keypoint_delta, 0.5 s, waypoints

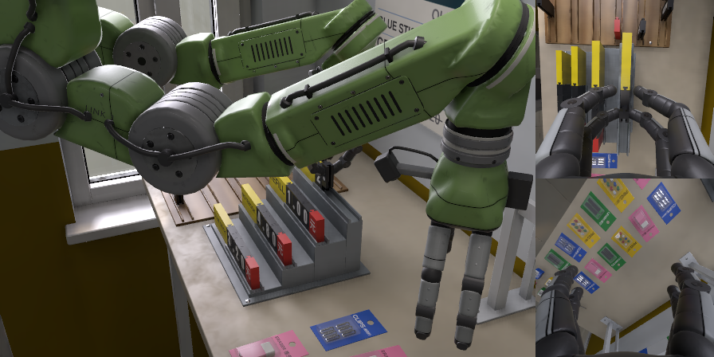R 185 378 480, 0 100 0, 39 0 92, 126, tips 18 -74 147, 18 74 147, -18 74 147, -18 -74 147. L 86 434 891, -12 95 28, 93 2 36, 22, tips 19 19 146, 18 -19 147, -18 -13 144, -18 12 144. Base. Camera 1429, -1 46 89, 100 2 0

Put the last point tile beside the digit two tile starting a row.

R500500500 L500513500501500499501500499t500500500i500500500m500515493r500485493 B499500500
